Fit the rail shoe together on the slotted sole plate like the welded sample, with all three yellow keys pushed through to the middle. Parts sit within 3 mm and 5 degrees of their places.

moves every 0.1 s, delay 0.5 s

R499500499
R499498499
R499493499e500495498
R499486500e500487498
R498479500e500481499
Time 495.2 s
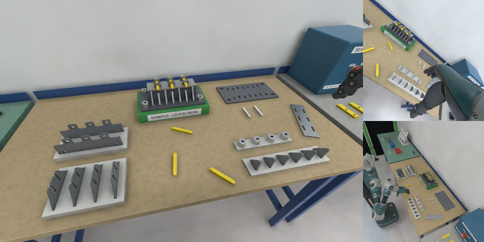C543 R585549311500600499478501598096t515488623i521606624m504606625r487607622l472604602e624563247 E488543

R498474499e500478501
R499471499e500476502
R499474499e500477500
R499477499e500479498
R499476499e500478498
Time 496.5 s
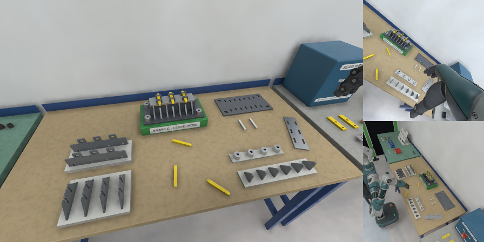C543 R585548311500600499478501598096t515488623i521606624m504606625r487607622l472604602e623561249 E488543

R499484500e500483493
R499490499e500489493
hold
R499499499
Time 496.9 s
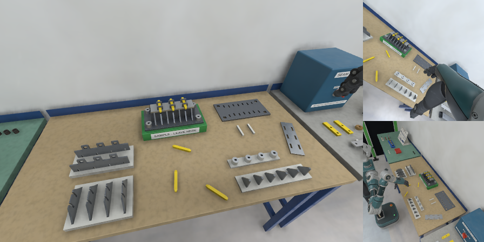C543 R585547311500600499478501598096t515488623i521606624m504606625r487607622l472604602e623561248 E488543

hold
hold
hold
hold
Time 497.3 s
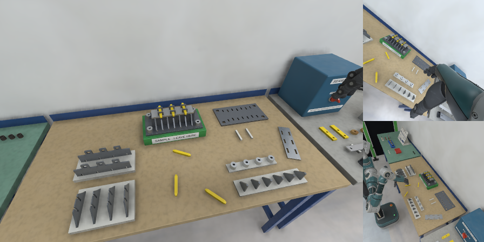C543 R585550311500600499478501598096t515488623i521606624m504606625r487607622l472604602e624564247 E488543

hold
R499500500
R498501501
R498503502500501501500
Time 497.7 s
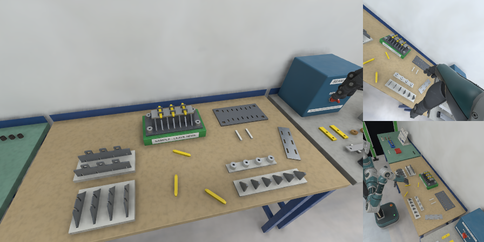C543 R585549311500600499478501598096t515488623i521606624m504606625r487607622l472604602e623563247 E488543

R498505503
R498506504499502501500e500507500
R498507505499502501500e499506503
R497508506499502502500e499507502
R497510507499502502500e499508501
R496511508499502502500e499507501
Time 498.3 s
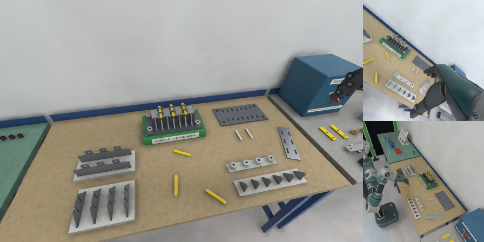C543 R585550312499600499479501598096t515488623i521606624m504606625r487607622l472604602e624564247 E488543

R496512508499503502500e499509501
R495514509499503502500e499509500
R494515510499503503500e499510500
R493516511499502503500e498511503
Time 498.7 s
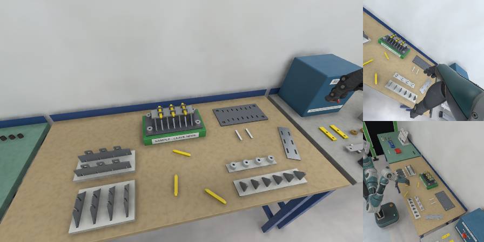C543 R584554314497600498481502598096t515488623i521606624m504606625r487607622l472604602e623566248 E488543

R492517512499502503500e498511503
R490518513499502503500e497511506
R488520513499502503500e497513506
R486520513499502503500e497514506
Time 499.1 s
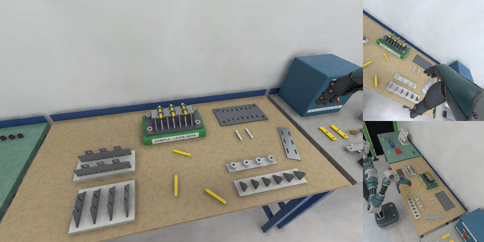C543 R583559318494600496485503599096t515488623i521606624m504606625r487607622l472604602e623569249 E488543

R485521513e496513508
R483520513499501502500e496513509
R481521513499501503500e495514510
R478521513500500503500e495513509
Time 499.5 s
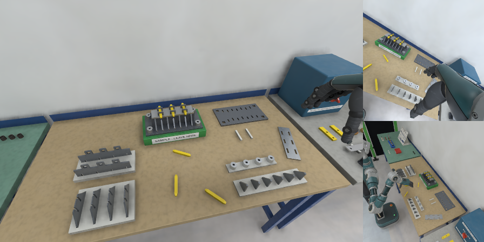C543 R579566323489599494488504599096t515488623i521606624m504606625r487607622l472604602e622573252 E488543

R476521513500499503500e494513511
R474521513e494513513
R472521512500499502500e493513514
R470520511500498502500e493512515
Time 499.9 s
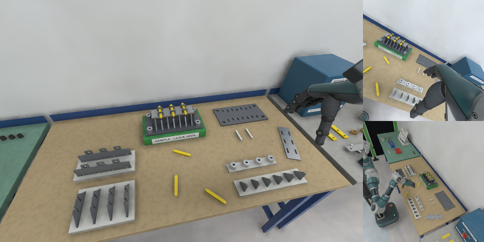C543 R573574329486599493489506599096t515488623i521606624m504606625r487607622l472604602e620577255 E488543

R468519510500497502500e492512516
R467519509501497502500e492511515
R465518508501497502500e491510516
R465517506501496501500e491508517
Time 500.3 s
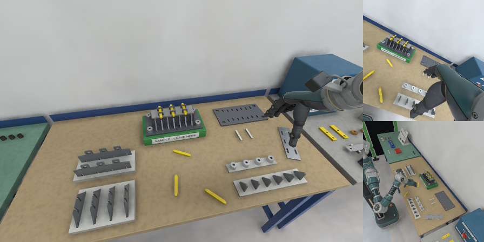C543 R564583335482598492488506599096t515488623i521606624m504606625r487607622l472604602e618580261 E488543

R464516505501496500500e491505519
R464516503501495500500e492504517
R464515501502495500500e491502517
R464514500502495500500e493499516
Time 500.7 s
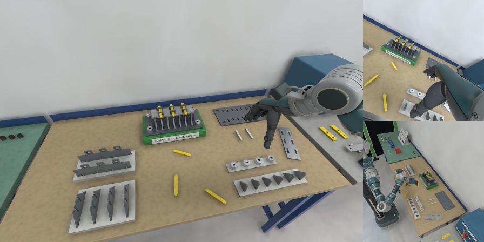C543 R553590338481598491485506599096t515488623i521606624m504606625r487607622l472604602e616583266 E488543

R465514498502495499500e494496516
R467514497502494499500e494495515
R469513496502494499500e494494515
R471512495502494499500e495492514
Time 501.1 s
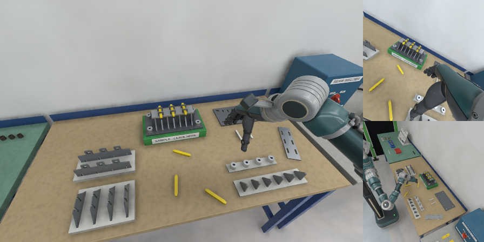C543 R538598341481598491478505597096t515488623i521606624m504606625r487607622l472604602e611585276 E488543

R472512493502494498500e496490514
R474512492503494498500e495490513
R477511492503494498500e495490512
R480511492502495498500e496489511
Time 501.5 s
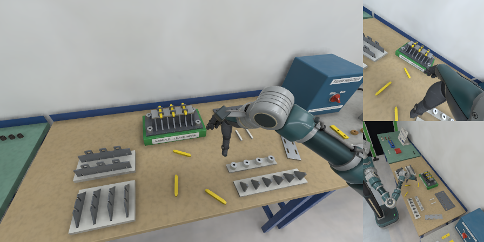C543 R526603341483598492472503596096t515488623i521606624m504606625r487607622l472604602e609584281 E488543

R482511492502495498500e495488511
R484511491502495497500e497488510
R486510491502495497500e496487510
R488510491502496497500e497487509
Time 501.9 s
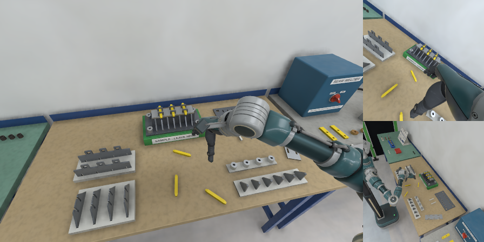C543 R514609338486599494463500593096t515488623i521606624m504606625r487607622l472604602e605580289 E488543

R490510492502496498500e497489507
R492509492501496498500e497489506
R494508493501496497500e499490505
R495508493501497497500e498491505
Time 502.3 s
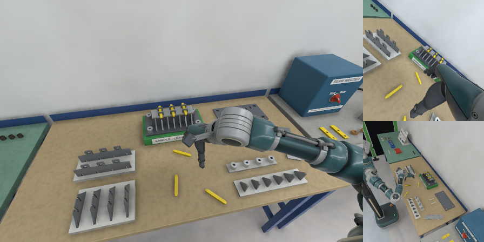C543 R508614335491599496457500590096t515488623i521606624m504606625r487607622l472604602e603576294 E488543

R496508494501497498500e498490504
R497506494501497498500e499491503
R498505495501498498500e501492502
R499505495501498498500e501494501
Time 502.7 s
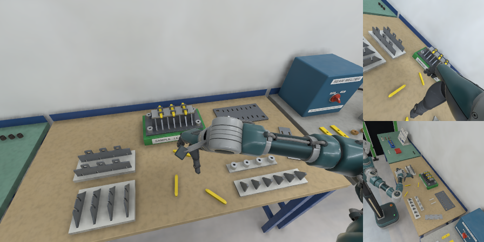C543 R505618333494600498452499588096t515488623i521606624m504606625r487607622l472604602e601571297 E488543

R499504496e500493501
R499503496501499499500
R499502497
R499501498500499499500
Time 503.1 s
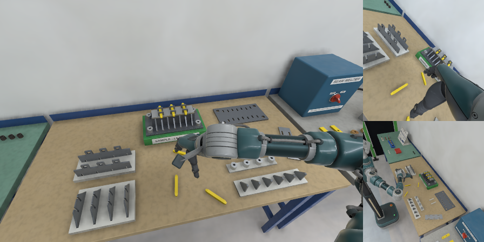C543 R504621331498600499448500586096t515488623i521606624m504606625r487607622l472604602e600568299 E488543

R499500498
hold
hold
R499500499
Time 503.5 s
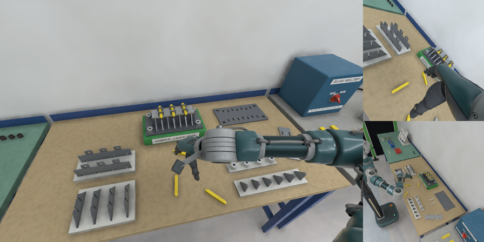C543 R504623330499600500447500585096t515488623i521606624m504606625r487607622l472604602e600567300 E488543

hold
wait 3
R498499498
hold
hold
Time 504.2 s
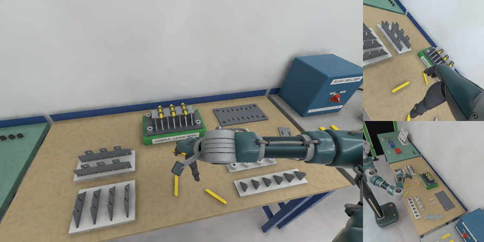C543 R504623330500600500446500584096t515488623i521606624m504606625r487607622l472604602e600567300 E488543

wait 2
Ri501500500r500495501
Rm501500500r500472499l501485506
Ri502500500m502500500r501440477l505454502
Rr502441452l507437478
Rr505466447l506453454
Rr503492468l504481457
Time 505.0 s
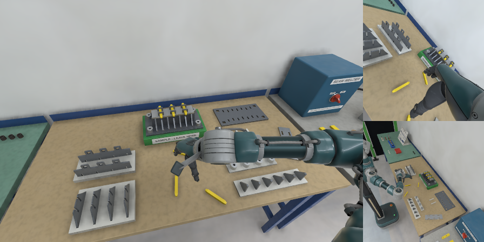C543 R504623330500600500446500584096t515488623i521606624m504606625r487606622l472604602e599567300 E488543

Rr500500492l500499478
Rr500500498l501500496
Rr499501498l501501498 B500499500
B502495500
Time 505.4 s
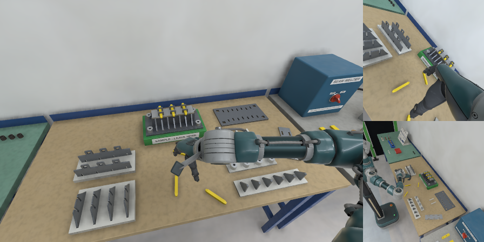C543 R504623330500600500446500584096t515488623i523606624m506606625r490540578l478539583e599567300 E488543

Rl500500499 B504489500
Rl500500499 B507482500
B509476500
B512469499
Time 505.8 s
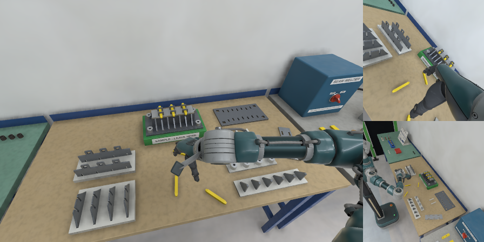C543 R504623330500600500446500584096t515488623i523606624m506606625r490540568l479538562e600567300 E488543

B513463499
B515458499
B517455500
R499499498 B518452500
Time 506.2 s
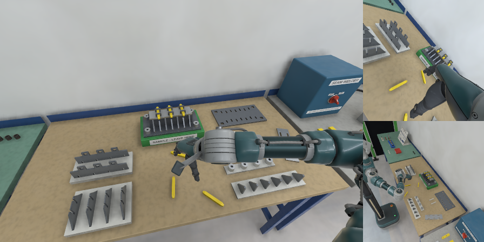C543 R504623330500600500446500584096t515488623i523606624m506606625r490540566l479539560e599567300 E488543

B519449500
B520446499
B520445499
B520445499
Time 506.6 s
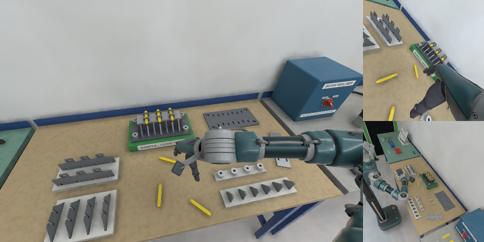C543 R504623330500600500446500584096t515488623i523606624m506606625r490541566l479539560e600567300 E488543

B520446500
B520447500
B519450500
B517453499
